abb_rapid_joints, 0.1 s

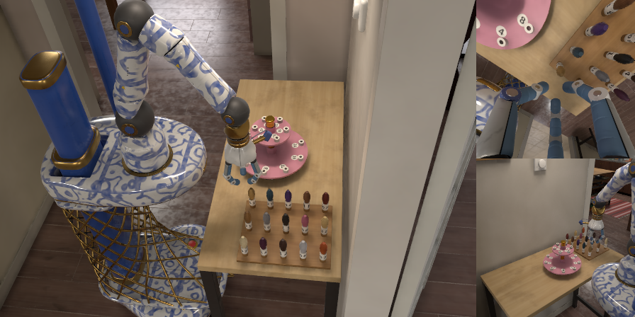R joints 1 8 -14 130 3 42 62, 377 -84 962, 1 0 -100, 17 -98 0, 26, tips 0 -21 146, 18 11 146, -18 10 146. Torso joints 540. Base. Camera 601 -1028 2070, -16 67 -73, 99 15 -9
MoveAbsJ [1.3,8.1,-14.5,130.0,3.1,41.9,62.1], vmax, fine, tool0;
g_MoveTo 26.3;
Set_thumb [0.0,-21.3,146.4];
Set_index [18.3,10.9,146.2];
Set_middle [-18.2,10.4,146.5];
Set_torso [540.3];
Set_base [0.0,0.0,0.0];

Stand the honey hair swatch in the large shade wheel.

MoveAbsJ [1.2,9.7,-14.2,128.0,3.5,42.4,62.2], vmax, fine, tool0;
g_MoveTo 26.8;
Set_thumb [0.0,-21.3,146.2];
Set_index [18.5,11.1,146.4];
Set_middle [-18.2,11.2,146.6];
Set_base [0.0,0.2,0.0];
